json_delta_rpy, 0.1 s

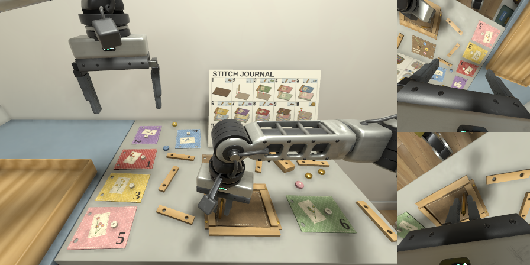R 351 -108 57, 0 0 -100, 42 91 0, 18. L 465 74 296, 0 0 -100, 0 100 0, 110. Base. Head -10 36. Camera 127 -15 452, 80 -14 -58, -17 -99 0

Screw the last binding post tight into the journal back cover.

{"right": {"position": {"x": -0.2, "y": 0.1, "z": -0.5}, "rotation": {"roll": 0.0, "pitch": 0.0, "yaw": 11.8}}}
